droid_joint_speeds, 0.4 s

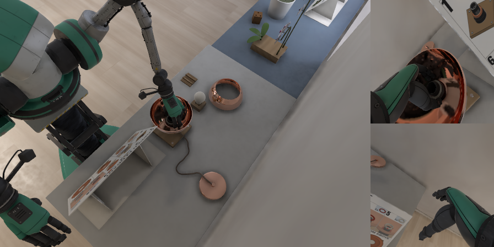R joints 118 66 -77 109 -97 89 -138, 500 -264 376, 1 1 -100, 100 0 1, 96, tips 15 -12 123, 21 106 124, 4 106 125, -13 107 122, -28 104 102. L joints -17 146 -9 125 3 -7 132, 462 290 106, 1 0 -100, -97 25 -1, 58, tips 15 -10 124, 24 -83 125, 7 -83 125, -10 -40 66, -21 -39 59. Torso joints 241. Base. Camera 790 -115 1100, -24 39 -89, 78 63 6

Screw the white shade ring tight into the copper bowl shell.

[0.01, 0.00, 0.00, -0.01, 0.01, 0.00, -0.01, 0.00, 0.000, 0.000, 0.000, 0.000, 0.000, 0.000, 0.000, 0.000, 0.000, 0.000, 0.000, 0.000, 0.000, 0.000, 0.000, -0.02, 0.06, 0.16, 0.14, 1.22, -0.51, -0.53, 0.39, 0.000, 0.000, 0.000, 0.000, 0.000, 0.000, 0.000, 0.000, 0.000, 0.000, 0.000, 0.000, 0.000, 0.000, 0.000, -0.003, 0.000, 0.000, 0.000]
